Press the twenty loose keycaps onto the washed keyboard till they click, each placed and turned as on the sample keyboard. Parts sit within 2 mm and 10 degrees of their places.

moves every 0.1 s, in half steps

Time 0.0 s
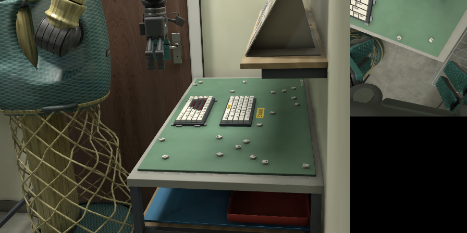C519 R482578609500600500487500401112e450453703

hold
B495500500
B483500500
B474500500
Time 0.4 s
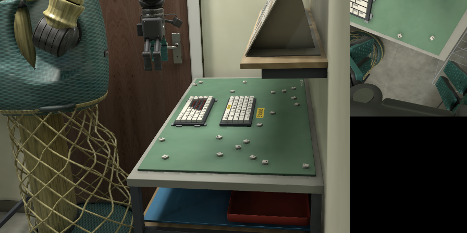C519 R480578609499600500487500401112e447453704

B474500500
B484500500
hold
hold
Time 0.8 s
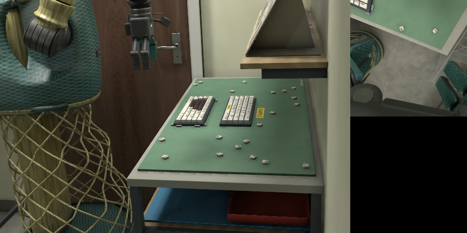C519 R472578610500600500487500401112e440453705

hold
hold
hold
hold
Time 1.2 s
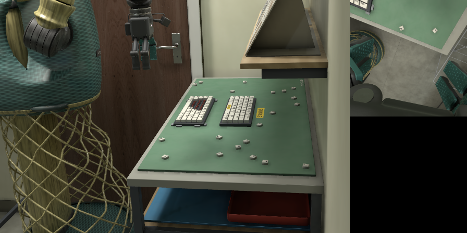C519 R471577610500600500487500401112e440453705

hold
hold
hold
hold
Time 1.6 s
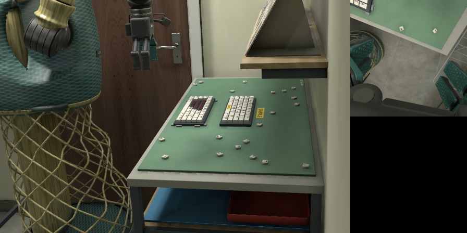C519 R471577610500600500487500401112e440453705

R501502502
R505504507503500501500
R509508516504498502500e498498494
R513512525507496503500e495498489
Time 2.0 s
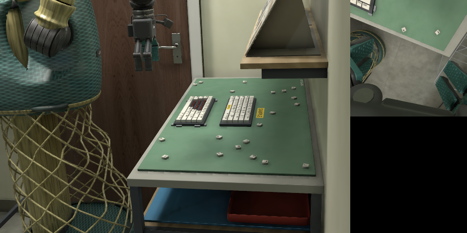C519 R473579612499600502488502401112e440453704

R515516533509496503500e494496485
R521520541513494505500e495496479
R525522551515494507500e495496475
R526524560516492509500e492496474
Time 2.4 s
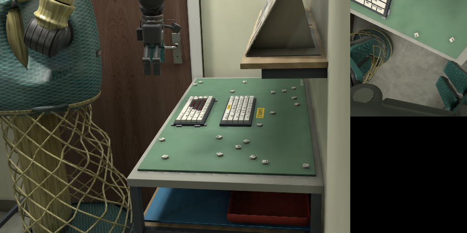C519 R477583620495599510492510401112e439452700

R529522570517490508500e490494468
R529520577520490508500e488494465
R532516585521488510500e487494460
R531514591520486511500e486496459
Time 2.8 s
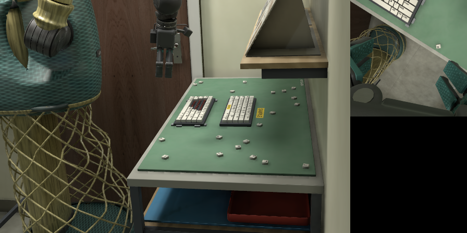C519 R485588639485596524499524403112e437451694

R528508597519486514500e485494454
R525506599517486515500e486498449
R520504596516486516500e489500442
R517502592511488516500e490504436
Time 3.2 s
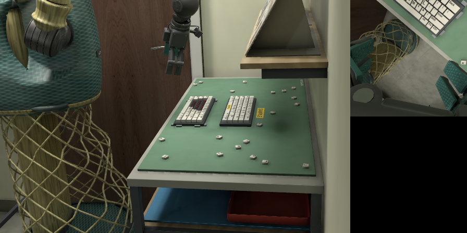C519 R490590659471590532506535407112e434451684

R517498588505490518500e493508430
R512496581501490519500e497514425
R512496570495492518500e502520421
R513496561490494514500e502524418
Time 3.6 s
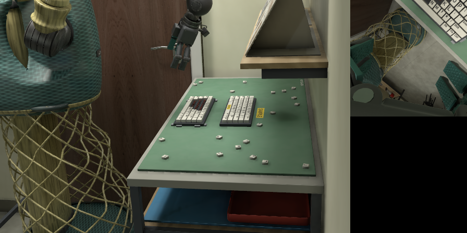C519 R493589676457586528508534406112e434453670

R517490554488496511500e502526418
R521482548486496505500e500530420
R524476542484498499500e497530422
R528470537484502494500e495530426
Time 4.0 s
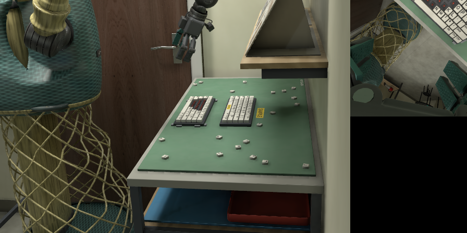C519 R498585686454587516509523403112e434459653

R532462532483506490500e494532429
R536458528483508485500e493534430
R538454523483510483500e492534435
R537448518486512480500e490532439
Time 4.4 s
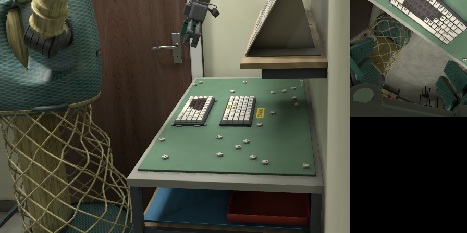C519 R506576691465594506505508400112e432466639

R536446514488514479500e489530442
R536444509490514478500e490530446
R532446505492516478500e489528452
R530446501495516479500e487526456
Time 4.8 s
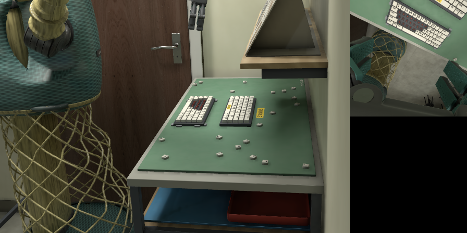C519 R514564693481598502494501400112e430472628

R527448501495516479500e488524462
R523452499496516481500e489522466
R520458498499514484500e491520472
R517464496500512486500e491516477
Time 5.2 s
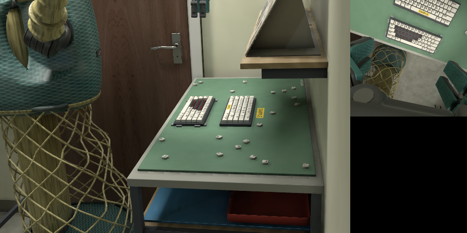C519 R519554692495600500483500401112e427477621

R512470496499510488500e495512482
R508478497500506493500e496508488
R504488499499504496500e498506494
hold
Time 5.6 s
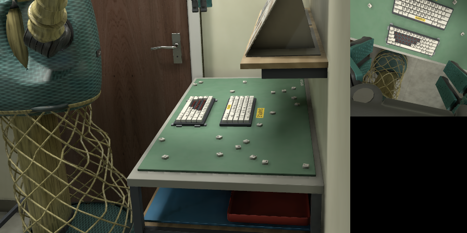C519 R521550691500600500478500402112e426479618

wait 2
R500502500
R500510500e500510500
R498518501e500520500
R499528503e500530500
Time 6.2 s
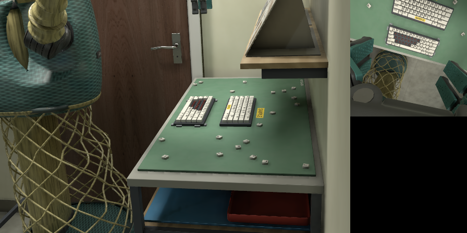C519 R521552691500600500479500402112e426481618

R501534502e500536500
R500542500e500540500
R500548500e500542500
R498550501e502544499
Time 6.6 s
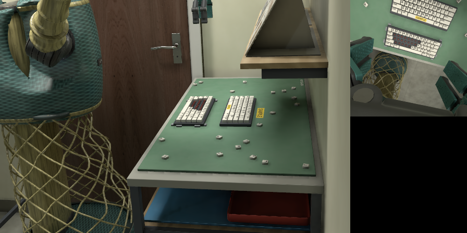C519 R521561691500600500479500402112e426489618

R499544503e500542500
R501542502e500542500
R500542500e500542500
R500542500e500542500
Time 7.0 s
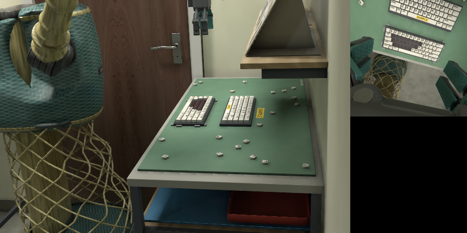C519 R521570691500600500479500402112e427499618

R500542500e500542500
R499540503e500542500
R499540503e500542500
R500540500e500542500
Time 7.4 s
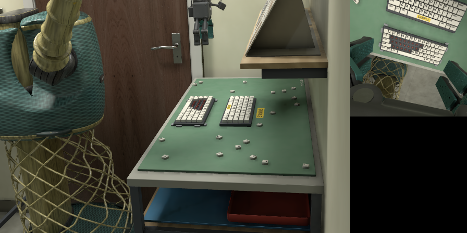C519 R521580691500600500479500402112e427508618

R500542500e500542500
R500540500e500542500
R498542501e500542500
R498540501e500540500
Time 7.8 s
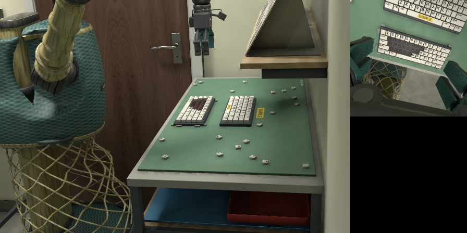C519 R521588691500600500479500402112e427517618

R500538500e500540500
R501538502e500540500
R501538502e500540500
R498540501e500540500
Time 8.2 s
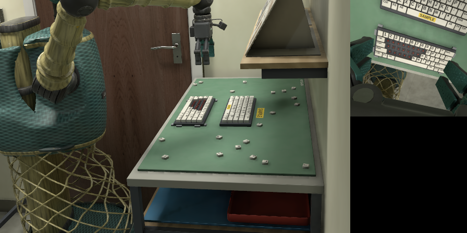C519 R521597691500600500479500402112e427526618

R498540501e500540500
R500540500e500540500
R501538502e500540500
R501540502e500540500
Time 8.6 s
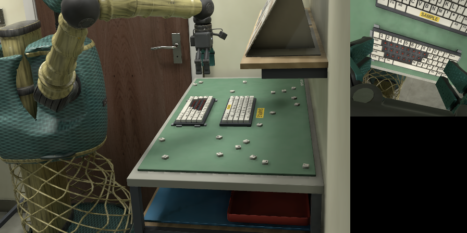C519 R521607691500600500479500402112e427534618

R500540500e500540500
R500538500e500540500
R498538501e500540500
R498536501e498538501
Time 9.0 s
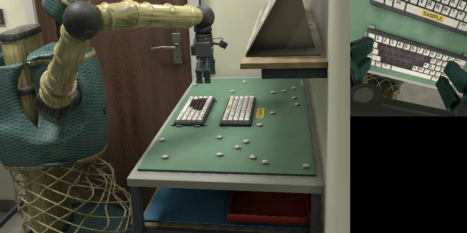C519 R521616691500600500479500402112e427543618

R500530500e498538501
R500520500e498532501
R499512503e498518501
R499504503
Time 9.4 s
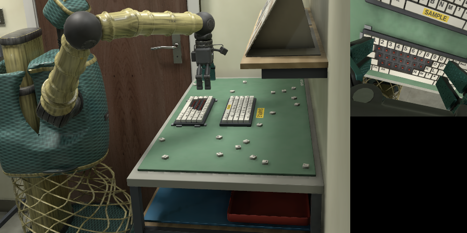C519 R521621691500600500479500402112e426549618

hold
hold
hold
hold
R512500496498504497500
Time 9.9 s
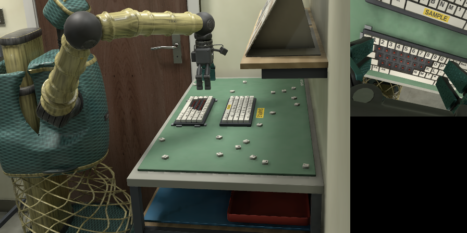C519 R521621691500600500479500402112e426549618

R529502490495506493500
R556504479495512489500
R579508470495518482500e522500514
R592526464494520480500e532508514
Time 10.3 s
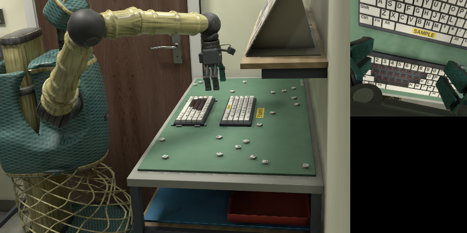C519 R530621688506600497472499404112e429548621

R596544463494518480500e540510519
R591552466494518480500e539510522
R579546470492518481500e534508521
R553532478493512486500
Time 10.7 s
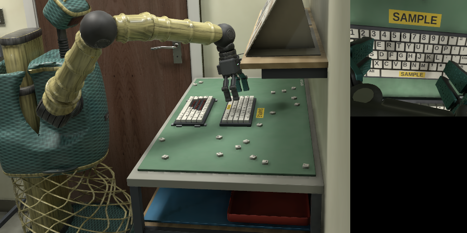C519 R551631679520597489457499410112e438551625

R531518488496506491500
R512508496498502494500
hold
hold
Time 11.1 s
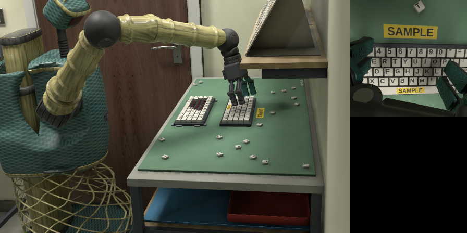C519 R555634677524596487455499411112e440551627

hold
R489486491501496502460
R475472478501488504460
R449460458502478506460
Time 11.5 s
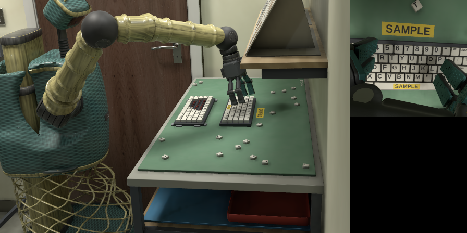C519 R552631675523597488458498409094e436551624

R428460441503470508460e426522420
R414468431504466509460e416536410
R410482426502464511460e415542413
R408492427501464512460e417548419
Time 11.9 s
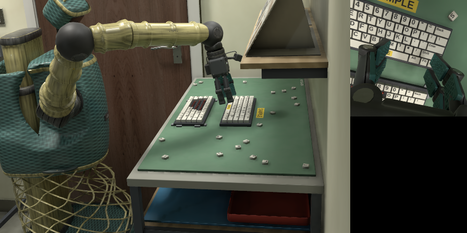C519 R535624661519598495482499402067e419557606

R408498427501464512462e419552425
R407502425499464513500e421558431
R407502425498464511500e422562437
R406502427498464511500e421564442
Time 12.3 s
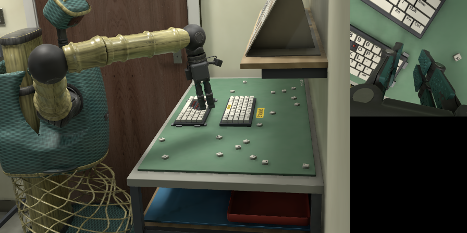C519 R515624646512599500509499400029e401570591

R406504427496464512500e425568447
R406512427496464512500e430576451
R407522428496464512500e433588452
R413532434496466512500e445608453
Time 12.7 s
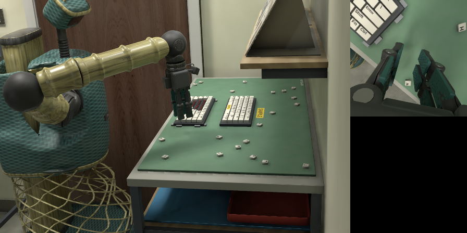C519 R497626632506600501532499405030e384587579

R424540443495470511500e457606462
R447534459496478508500e470574477
R470518477496488505500e485542489
R487506492e497520495
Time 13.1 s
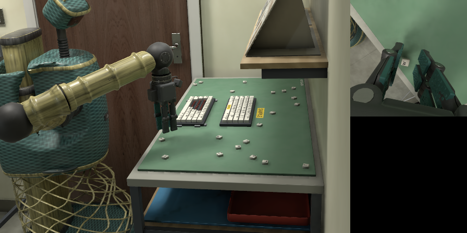C519 R483633621501600500550500414030e377605573

R496502501498498504500e502506499
hold
hold
R500508500500500500500
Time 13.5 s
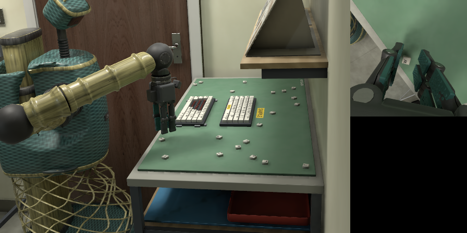C519 R482633621499600499552500414030e377606573

R501518502500498500500
R499524503500496500500
R499528503
R499522503
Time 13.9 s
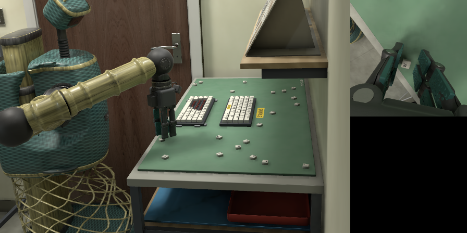C519 R482637621499600499553500415030e376608573

R501512502
hold
R498500501
R498500501500500500481
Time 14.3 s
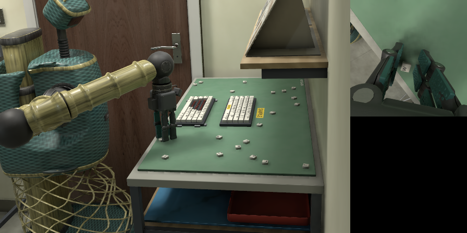C519 R482640621499600499553500415030e376609573

hold
hold
hold
hold
R501498502500500500494
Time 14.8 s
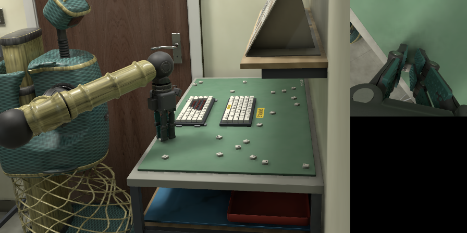C519 R482640621499600499553500415016e376609572

hold
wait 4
R498498501
hold
R499498503
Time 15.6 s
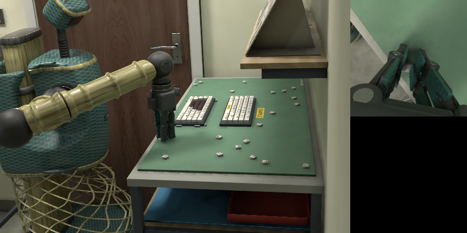C519 R482640621499600499553500415016e376609573

hold
hold
R499484503
R503468508500506500500
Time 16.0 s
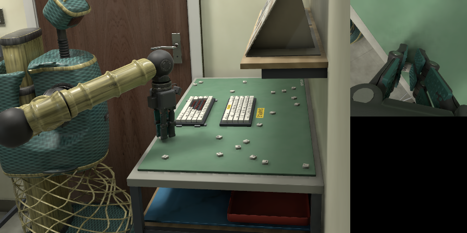C519 R482639621499600499553500415016e376608573

R516454530499528498500
R531450556499552498500
R544450581500570500500
R549458600500582500500e562394545
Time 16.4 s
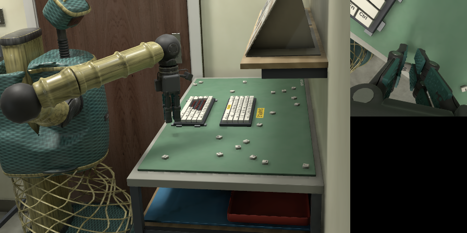C519 R488629632499600499521499402016e384592578

R551472606502586499500e567400551
R550488604502586499500e565406555
R548496605502588499500e565408562
R548500608501590497500e563410571
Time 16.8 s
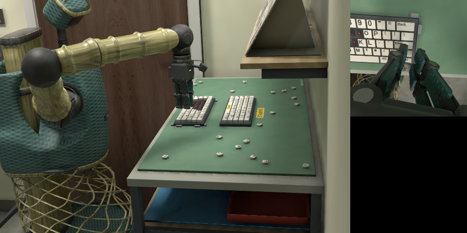C519 R500625657498600498450497414016e399570590

R546500609501588497500e562414576
R543500609502588496500e560418583
R542504610503588498500e560420590
R538510612502588499500e558424598
